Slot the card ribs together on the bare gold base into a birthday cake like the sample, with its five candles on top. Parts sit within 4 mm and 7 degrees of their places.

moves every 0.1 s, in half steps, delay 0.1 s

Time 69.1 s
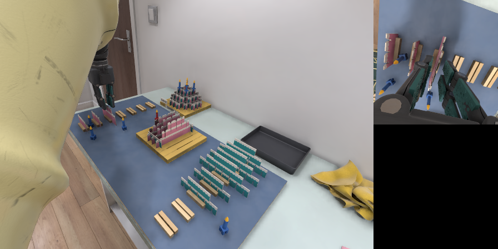C532 R422585418500600500572500570022e474475324

R498502500
hold
R500498500500500500478
hold
hold
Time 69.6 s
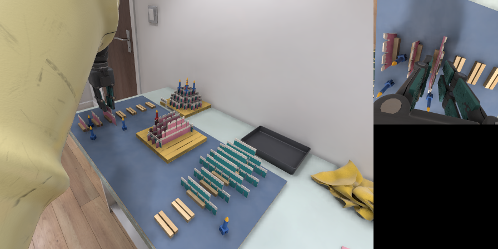C532 R422586418500600500572500570010e474476324

hold
R500496500
R500486500
R500470500
R498450498e509482488
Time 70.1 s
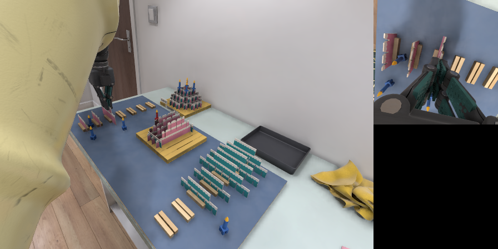C532 R422585419500600500572500570001e474476324

R500438498
R500444500
R498460502
R500482502
R502494500
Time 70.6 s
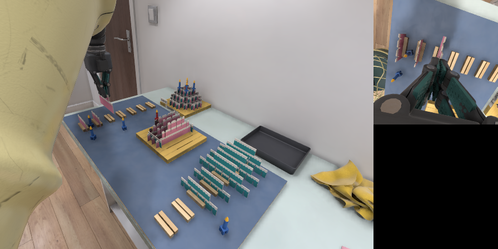C532 R422572418500600500572500570001e476470321

hold
hold
R507486495500506500500
R519470490500512500500
R537446482502520500500
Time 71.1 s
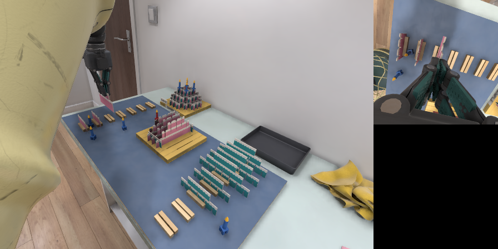C532 R423570418500600500573500568001e476469320

R551434473500530500500
R560440469500534500500
R562462469500536500500
R562482469500538500500e531464462
R563494467500538500500e530468466
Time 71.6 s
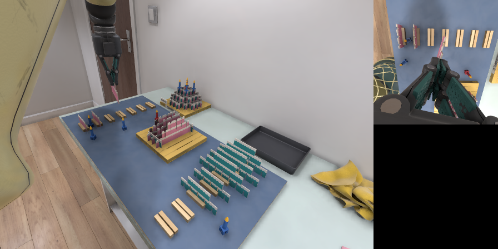C532 R437556411500600501589500546001e483456308

R563500467500536500500
R565498468500536500500
R565500468500538500500
R565500468498538500500
R563498467500536500500
